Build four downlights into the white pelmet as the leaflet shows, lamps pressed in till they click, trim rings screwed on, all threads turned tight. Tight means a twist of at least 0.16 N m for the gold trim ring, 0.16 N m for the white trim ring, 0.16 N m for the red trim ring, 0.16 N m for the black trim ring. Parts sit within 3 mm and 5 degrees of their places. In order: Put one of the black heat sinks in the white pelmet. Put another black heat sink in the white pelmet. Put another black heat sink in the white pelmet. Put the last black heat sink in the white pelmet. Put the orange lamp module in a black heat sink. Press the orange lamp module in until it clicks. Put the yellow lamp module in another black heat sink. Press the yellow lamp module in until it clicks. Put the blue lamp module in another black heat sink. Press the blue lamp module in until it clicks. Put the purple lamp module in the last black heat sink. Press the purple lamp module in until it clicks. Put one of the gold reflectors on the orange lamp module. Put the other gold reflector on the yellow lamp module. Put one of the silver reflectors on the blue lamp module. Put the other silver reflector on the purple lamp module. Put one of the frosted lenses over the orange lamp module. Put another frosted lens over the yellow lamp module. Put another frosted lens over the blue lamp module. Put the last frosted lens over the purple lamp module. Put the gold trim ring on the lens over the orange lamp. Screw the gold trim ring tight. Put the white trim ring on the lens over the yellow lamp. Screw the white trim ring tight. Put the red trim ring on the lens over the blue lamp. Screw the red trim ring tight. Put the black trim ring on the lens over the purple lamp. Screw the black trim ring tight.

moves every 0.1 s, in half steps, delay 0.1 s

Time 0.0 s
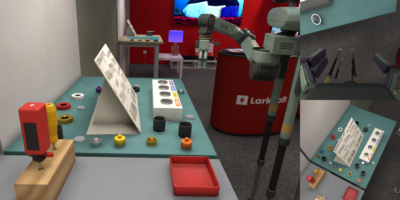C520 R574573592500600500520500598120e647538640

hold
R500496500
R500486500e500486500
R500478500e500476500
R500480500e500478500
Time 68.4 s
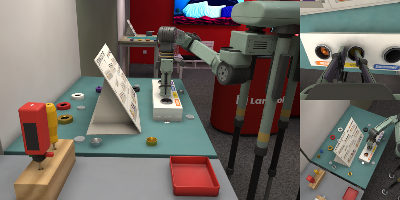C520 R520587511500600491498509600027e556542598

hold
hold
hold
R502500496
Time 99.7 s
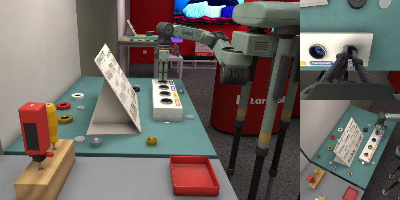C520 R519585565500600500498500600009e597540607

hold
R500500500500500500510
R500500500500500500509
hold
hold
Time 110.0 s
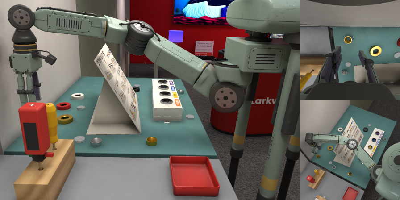C520 R410570431500600500498500600051e492524467

hold
hold
hold
R496532496e490518510
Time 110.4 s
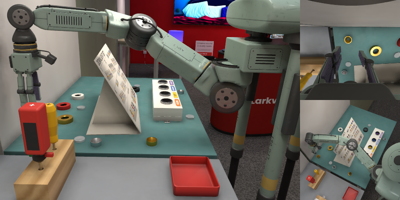C520 R410570431500600500497500600051e493520465

R490564490e481542518
R489584488501502499500e475558520
R489578488e478558518
R493546493e485538511
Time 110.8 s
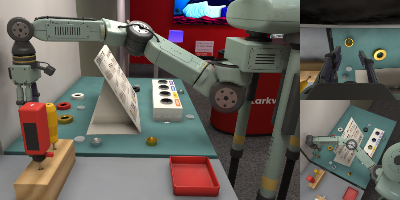C520 R409581430501600500498500600051e490527468

hold
hold
hold
hold
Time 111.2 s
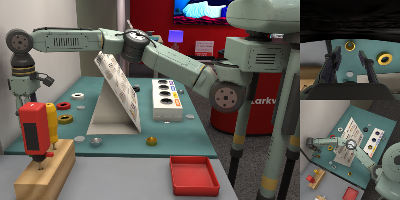C520 R408586429500600500499500600051e488532469

Re506484495
Re510468485
Re514462479
Re512466478
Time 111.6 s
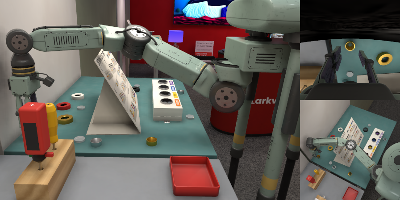C520 R408587429500600500498500600051e489528467

Re511468476
Re511468474
Re509474478
hold
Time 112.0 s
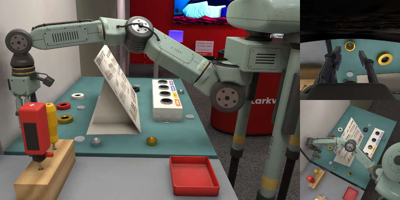C520 R408586429500600500498500600051e491522462

hold
hold
R500522500
R500542500e494524520
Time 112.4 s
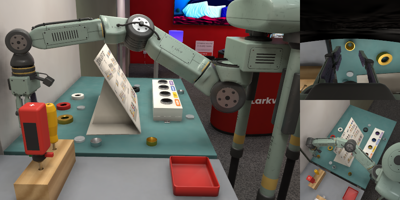C520 R408587429500600500498500600051e492520461

R501556501499498501500e489532529
R500550500e492530527
R500530500e495518515
hold
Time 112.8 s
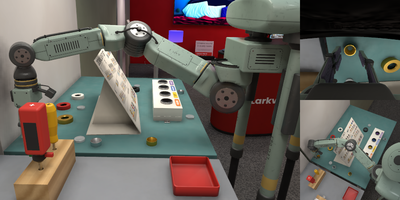C520 R408597429500600500497500600051e490525465

hold
hold
R500502500
Re503486486
Re505476476
